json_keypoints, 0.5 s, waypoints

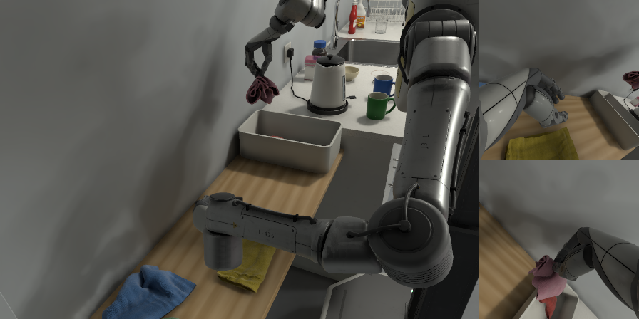R 547 -79 401, -1 0 -100, 98 20 -1, 0, tips 18 46 132, 20 60 136, 5 58 134, -12 54 132. L 486 363 212, -8 -89 -44, -100 9 0, 27, tips 15 -29 134, 25 -72 135, 6 -72 135, -11 -72 131. Camera 139 1014 818, 35 -77 -54, -92 -38 -6
{"right": {"points": [548.9, -78.8, 520.9, 537.3, -81.0, 401.1, 556.9, -76.9, 400.8], "thumb": [17.9, 46.0, 132.4], "index": [19.8, 60.5, 135.6], "middle": [5.5, 57.5, 134.3], "ring": [-11.7, 53.7, 131.6]}, "left": {"points": [495.6, 470.5, 264.5, 462.7, 365.3, 211.8, 509.1, 361.1, 211.6], "thumb": [15.1, -29.2, 134.0], "index": [25.0, -71.9, 135.0], "middle": [6.4, -72.0, 134.9], "ring": [-11.1, -72.5, 131.3]}}

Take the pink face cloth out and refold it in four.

{"right": {"points": [549.3, 63.2, 524.3, 539.2, 61.8, 404.3, 558.8, 65.6, 404.3], "thumb": [21.0, 73.0, 118.3], "index": [21.2, 39.5, 126.5], "middle": [5.9, 49.8, 130.1], "ring": [-11.7, 54.5, 131.6]}, "left": {"points": [495.5, 470.6, 264.6, 462.6, 365.3, 211.8, 508.9, 361.2, 211.7], "thumb": [15.2, -29.1, 133.9], "index": [24.3, -71.1, 134.9], "middle": [6.5, -71.7, 135.1]}}
